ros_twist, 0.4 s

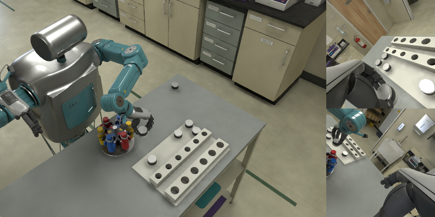R 300 -314 321, 0 0 -100, 100 -1 0, 96, tips 15 -12 123, 21 106 124, 4 106 125. L 542 8 147, 0 0 -100, -42 -91 0, 32, tips 16 -22 124, 21 -69 125, 4 -69 125. Base. Camera 1035 -568 1016, -40 59 -70, 83 56 1

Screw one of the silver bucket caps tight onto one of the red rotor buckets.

right_twist: {linear: {x: 0.000, y: 0.000, z: 0.000}, angular: {x: 0.00, y: 0.00, z: 0.00}}
right_gripper: {position: 0.096}
right_thumb: {thumb_x: 0.000, thumb_y: 0.000, thumb_z: 0.000}
right_index: {index_x: 0.000, index_y: 0.000, index_z: 0.000}
right_middle: {middle_x: 0.000, middle_y: 0.000, middle_z: 0.000}
left_twist: {linear: {x: -0.127, y: -0.104, z: 0.066}, angular: {x: 0.00, y: -0.02, z: 0.37}}
left_gripper: {position: 0.017}
left_thumb: {thumb_x: 0.000, thumb_y: 0.000, thumb_z: 0.000}
left_index: {index_x: 0.000, index_y: 0.000, index_z: 0.000}
left_middle: {middle_x: 0.000, middle_y: 0.000, middle_z: 0.000}
cmd_vel: {linear: {x: 0.000, y: 0.000}, angular: {z: 0.000}}
